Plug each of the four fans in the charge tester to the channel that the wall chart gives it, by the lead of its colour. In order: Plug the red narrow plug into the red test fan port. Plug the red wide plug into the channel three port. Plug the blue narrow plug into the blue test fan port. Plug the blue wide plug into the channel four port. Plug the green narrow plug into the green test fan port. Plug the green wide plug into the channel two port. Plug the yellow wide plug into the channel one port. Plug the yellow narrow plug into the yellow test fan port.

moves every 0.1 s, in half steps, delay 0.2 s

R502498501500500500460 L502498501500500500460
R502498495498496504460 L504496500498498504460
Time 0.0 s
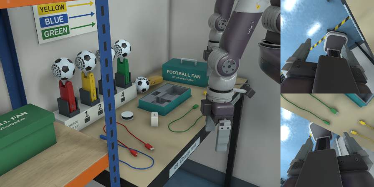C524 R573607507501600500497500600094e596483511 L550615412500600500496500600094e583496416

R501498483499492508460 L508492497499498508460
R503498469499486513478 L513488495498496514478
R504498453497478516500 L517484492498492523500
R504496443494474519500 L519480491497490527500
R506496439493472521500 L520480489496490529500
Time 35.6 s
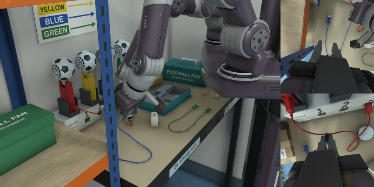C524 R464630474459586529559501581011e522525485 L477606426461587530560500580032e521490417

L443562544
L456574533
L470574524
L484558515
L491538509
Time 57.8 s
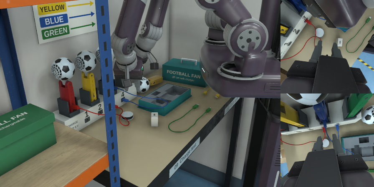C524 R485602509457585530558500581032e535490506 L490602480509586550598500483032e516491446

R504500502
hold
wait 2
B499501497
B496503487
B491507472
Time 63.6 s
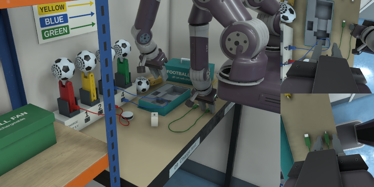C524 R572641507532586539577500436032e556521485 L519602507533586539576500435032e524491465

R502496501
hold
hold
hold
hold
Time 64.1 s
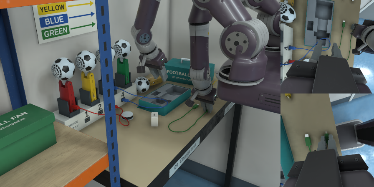C524 R572640507532587538577500436011e556520485 L519602507533586539576500435032e524491465

hold
R504482502
R508464506 L504500500
R522454523 L521500503
R541454545501500498500 L541502506
R559466564 L567506508
R569482575 L585512510
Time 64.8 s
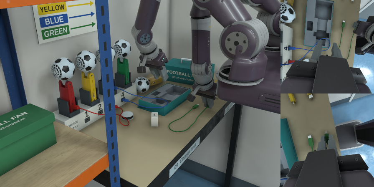C524 R575633510531587538577500436011e559512490 L521602507533586539576500435032e526490466

R573494577 L594524512
R571498576 L594536510499498502500
R567498574 L584554508
R562498567503500499500 L571570504
R546498549 L549580503
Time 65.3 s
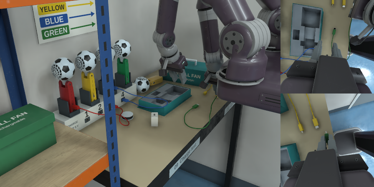C524 R590630527532587537577499436011e564510505 L541608510532586538576500435032e533491473

R529498533 L532578501
R515498516 L518560499
L512540499500498500500
L505520498
hold
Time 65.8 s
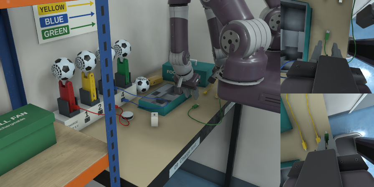C524 R601630539532587538577500436011e572510519 L553627511532587538576500435032e535508486

hold
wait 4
R499498497
hold
R501500498
hold
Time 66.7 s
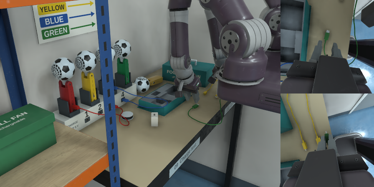C524 R600629539532587538577500436011e572511519 L553630511532587538577500436032e535510487

L503500499
L508508506500504500500
L512518517500508500500
L517530525500512500500
L519538526502512501500
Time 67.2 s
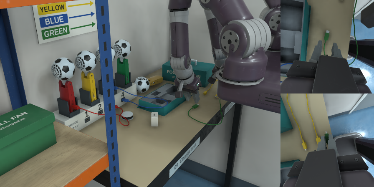C524 R601630539532587538577500436011e572511519 L554630511532587538576500435032e536511488

L514536517502508501500
L507528508
L502518501
L501510498
L501504498
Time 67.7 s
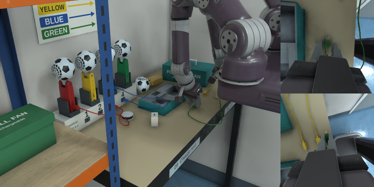C524 R601630539532587538577500436011e572511519 L558640517535587535571500429032e538521494

L501504498
hold
hold
R501498498 L501502498500500500468
L503498499
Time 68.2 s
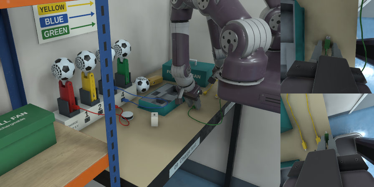C524 R601630539532587538577500436011e571511519 L557640517535586536571500430032e538521494

hold
hold
L501498498
hold
hold
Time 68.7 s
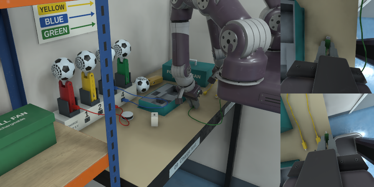C524 R601630539532587538577500436011e572511519 L557640517535586536571500430015e538521494

hold
R500478500500498500500 L501476498500498500500
R495456502502496501500 L499452497500496500500
R484430506502488501500 L495424498500488500500
R474410510500478500500 L490404498500480500500
R466398513501470498500 L486390498500476500500
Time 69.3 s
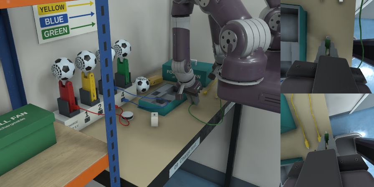C524 R600624539531587539578500438011e573506518 L557634517534587537573500431015e539517492

R461396518503466499500 L486386498498472499500
R455398517503464499500e589412474 L484386497498470499500
R451398517504464500500 L482386496500470500500
R441406513503462499500e596444473 L475388493500470500500
R432416509503462499500 L461394489498466499500
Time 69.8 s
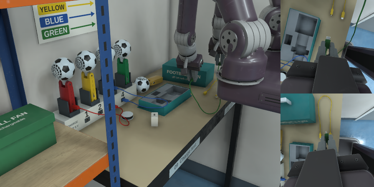C524 R588595544517587547594500466011e594477512 L552602516523587545589501454015e547485473

R418432502502462501500e549480483 L439408483499462497500e524444408
R407448497502462501500 L419426476500462500500e516464417
R396464492502460501500 L400452468500462500500e498480442
R389478487502462501500 L390474466500464500500e481492465
R385490483502462501500 L387492464499466502500
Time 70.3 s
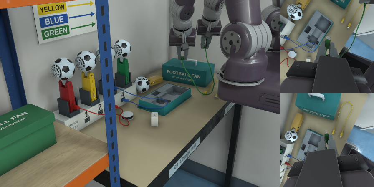C524 R569580544502587550600500496011e605472508 L538581512509586549598500481015e552473455

R385496483500462500500 L385500463499468502500
R386496481499464502500 L385502463499468502500
R384496480501464503500 L386502461497468501500
R386500479501462503500 L387502460497468501500
R388504480501462503500 L387502460499468502500
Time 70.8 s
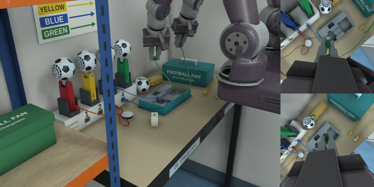C524 R539578540487587548596499529011e593475508 L508580502495586550599499510015e544473449

R394516483500462504500 L387508460499468502500
R402530484501460503500 L390514461499466502500
R414548485501460503500 L398534464499462502500
R429564487499460502500 L408556471499460502500
R447578491499462502500 L428580479501460503500
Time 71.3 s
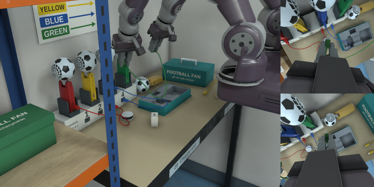C524 R508585535470587539578499563011e575485508 L476584491480587545591499542015e528480447

R461584493499466502500 L449596486500462504500
R478568495499476502500 L471606491498464504500
R490546498499484502500 L486610496497466501500
R499524497499490502500 L494612499497468501500
R503508499 L496610500499472502500
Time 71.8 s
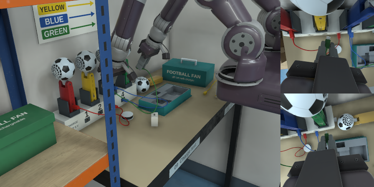C524 R498603534461587530560499580011e565496511 L464607488467587538574499567015e515494451

L498594499499478502500
L497576501499482502500
Re496502500 L497552503e515566500
L497534503500496500500
L500514500500498500500
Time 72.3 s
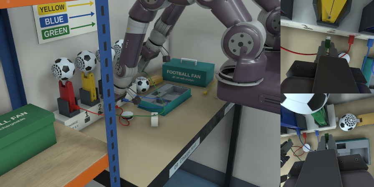C524 R498605533459587529558500582011e564499512 L462632488460587529559500581015e512517457

hold
hold
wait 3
R504498502 L504498502
hold
hold
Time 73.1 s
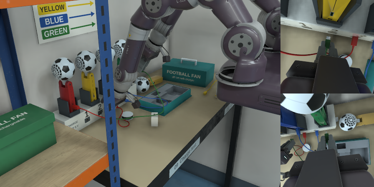C524 R498605534459587529558500582011e564499512 L461635489460587529558500581015e514523457

R504498500 L502498501
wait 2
L503496503
L503496508
L502496510
L502498510
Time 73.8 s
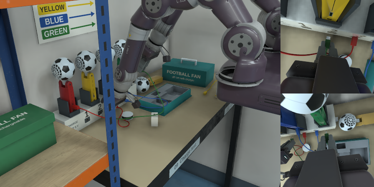C524 R498605534459587529558500582011e564498512 L461634489460587529558500581015e514523458

L500496511
L496496509
L494498508
L495498506
L495496506
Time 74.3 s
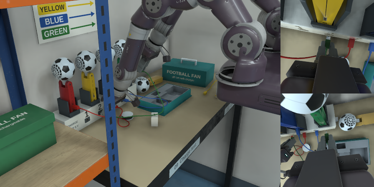C524 R498605534459587529558500582011e564498512 L461634492460587529558500581015e514523459

L495496506
L492496507
L490496508501500503500
L489496510
L486496511
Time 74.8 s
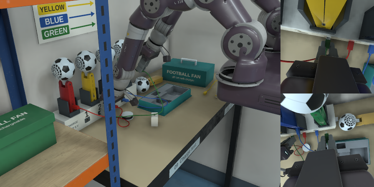C524 R498604534459587529558500582011e564498512 L459634493461587528558500581015e513524460

L483496514
L482496516
L483496512
L480496515
L477496518
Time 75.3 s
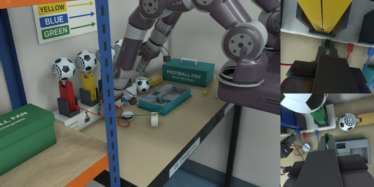C524 R498604533459587529558500582011e564499512 L458634494461588528558500581015e511524461

L499500502500500500500
L498498504503500503500
hold
L498498504
hold
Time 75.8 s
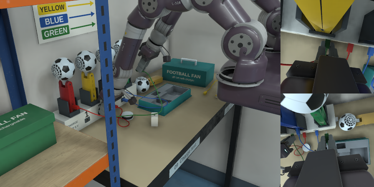C524 R498605534460587529558500582011e564499512 L458634494461588528558500582015e512524461

hold
L502498501500500500500
hold
hold
hold
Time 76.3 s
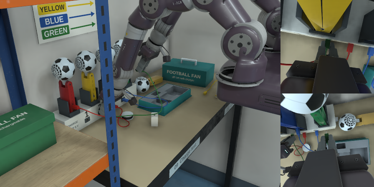C524 R498605534459587529558500582011e564498512 L458634494461588528558500582015e512524461

R503500497 L502498501500500500517
R508508488 L499498502501500503500
R511520481 L498496504503500503500
R502536486
R487548499
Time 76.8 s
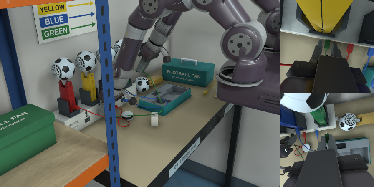C524 R499605533459587529558500581011e564499511 L458634494460587528558500582032e512524460

R475544513
R471530520 L503496499
R476514520 L511482494
R484504515 L521462488
R494500508 L534440478503498503500
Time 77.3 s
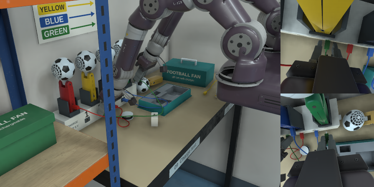C524 R494616533460587529558500581011e558508512 L457634494459587529558500582032e513524460

R499498502 L546424470504494506500
L556418464504490506500
L560416464504490506500
L569422470505490509500
Re501502503 L578432478505488509500e577438476
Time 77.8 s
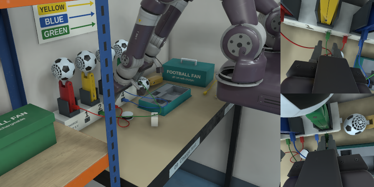C524 R492617535460587529558500582011e556510513 L468616487454584529553500584032e529507451

L587450487505488509500
L586464495503490508500
L569478498502492505500
L547486499501494503500
L524494500
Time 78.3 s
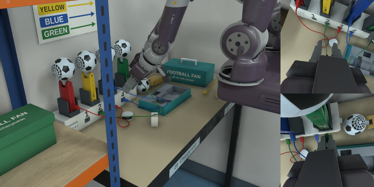C524 R492617535459587529558500582011e557510513 L488602483445578528545500589032e546494447

L511498500500500500500
hold
L502498501
hold
R500500500
R495502502
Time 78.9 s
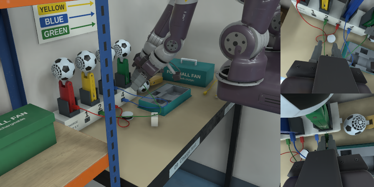C524 R492617535459587529558500582011e557510513 L492601483443578527543500590032e548493447

R492504503
R492502503
R494500504
R493496506
R493498506
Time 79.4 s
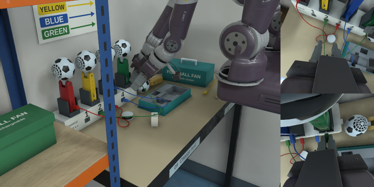C524 R490618536460587529558500582011e555512513 L492601483444578527543500590032e548493448

R493498506
R492496507
R489496510
R485496513
R482496516
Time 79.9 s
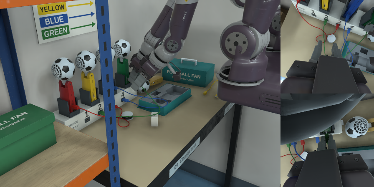C524 R489618536460587528558500582011e554512514 L493601482443578527543500590032e548493448

R478496519
R498502504500500500500
R498498504503502503500
hold
R497494503501500503500
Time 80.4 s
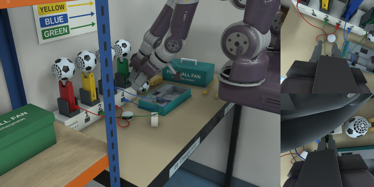C524 R489618536461588528558500582011e554512514 L492601483444578527543500590032e548493448

hold
hold
R499494502503502503500
R503494499
R506494496
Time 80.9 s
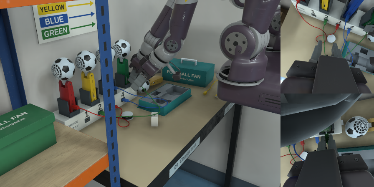C524 R489618536461588528558500582011e554512514 L492601483444578527543500590032e548493448

R509498495
hold
R505498498
hold
hold
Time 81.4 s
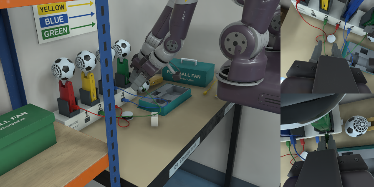C524 R490618536459587529558500581011e555512513 L492601483444578527543500590032e548493448

hold
R501498503
R496498505
R493498506
R493496506
R492496507
R489496510
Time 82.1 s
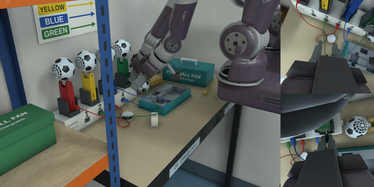C524 R489618536460587529558500581011e555512514 L492601483444578527543500590032e548493448

R485496513
R480496515
R477496518
R498500504501500503500
hold
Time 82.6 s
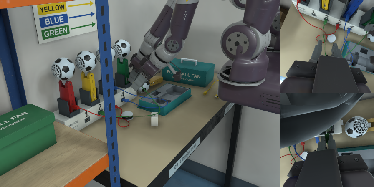C524 R489618536461588528558500581011e554513514 L493601482443578527543500590032e548493447

R497500501
hold
hold
hold
R498494499503500503500
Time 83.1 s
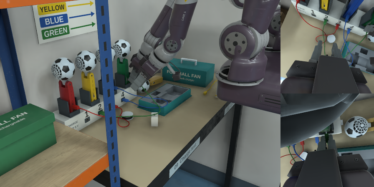C524 R489618536461588528558500581011e554512514 L492601483444578527543500590032e548493448

R502496496
R504496495
R509496495
R509498495
hold
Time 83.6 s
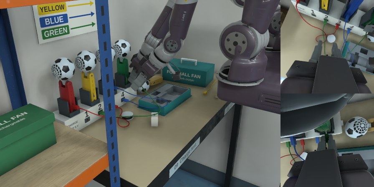C524 R489618536459587529558500581011e555512513 L492601483444578527543500590032e548493448

hold
hold
R501500503
R499500506
R497498507
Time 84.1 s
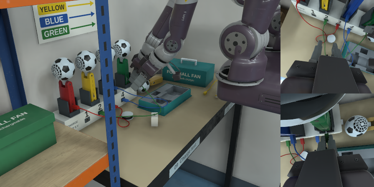C524 R490618535459587529558500581011e555512513 L492601483444578527543500590032e548493448

R495496506
R495496506
R492496507
R487496509
R483496512
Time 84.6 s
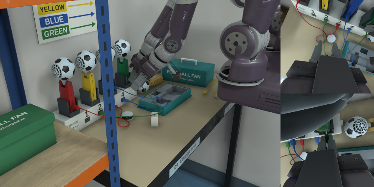C524 R489618537460587529558500582011e554512514 L493601483443578527543500590032e548493448

R481496513
R477496516
R498502504500500500500
R497500503501500503500
hold
